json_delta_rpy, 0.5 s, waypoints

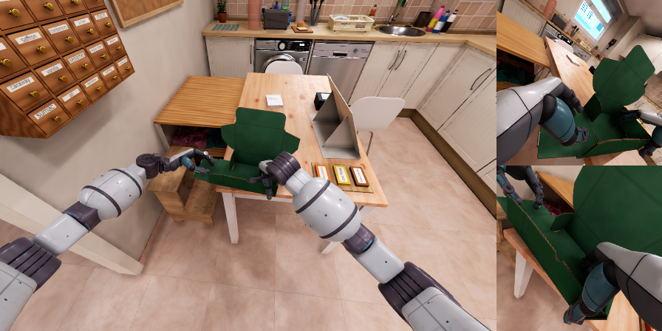R 689 -39 765, -2 -4 -100, 97 22 -3, 102, tips 22 -3 154, 30 119 155, 6 119 155. L 757 231 789, -17 -91 -38, -98 18 0, 36, tips 21 -30 153, 30 -86 155, 5 -86 155. Base. Head 4 48. Camera 200 6 1425, 67 5 -74, 7 -100 0

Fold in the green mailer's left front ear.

{"right": {"position": {"x": -3.3, "y": -0.4, "z": -12.6}, "rotation": {"roll": -1.2, "pitch": 2.7, "yaw": -0.1}, "grip": 0.82, "thumb": {"thumb_x": -0.3, "thumb_y": 0.1, "thumb_z": -0.5}, "index": {"index_x": -0.4, "index_y": -0.6, "index_z": 0.0}, "middle": {"middle_x": -0.2, "middle_y": -7.3, "middle_z": 1.7}}, "left": {"position": {"x": -100.0, "y": 5.3, "z": 2.5}, "rotation": {"roll": 5.7, "pitch": -0.8, "yaw": 0.6}, "thumb": {"thumb_x": -0.4, "thumb_y": 0.6, "thumb_z": -0.3}, "index": {"index_x": 0.2, "index_y": -0.6, "index_z": -0.2}, "middle": {"middle_x": 0.0, "middle_y": -0.4, "middle_z": 0.0}}, "head": {"pan": 0.1, "tilt": 0.0}}
